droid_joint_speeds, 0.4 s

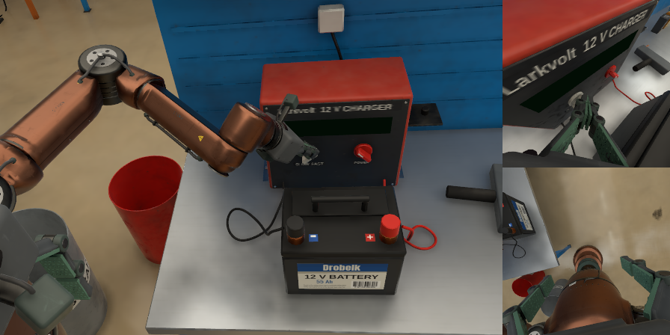R joints 148 59 -103 89 -38 100 -124, 388 -76 1387, 0 0 -100, 0 -100 0, 138. L joints 49 87 -54 115 45 -80 82, 624 569 1030, 46 49 -75, 60 -79 -15, 0. Torso joints 411. Camera 621 -217 1785, -13 69 -71, 99 7 -11

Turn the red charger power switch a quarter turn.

[0.00, -0.01, 0.00, -0.01, 0.00, 0.00, 0.00, 0.00, 0.14, -0.23, -0.02, -0.15, -0.04, -0.15, -0.04, 1.00, 0.000]
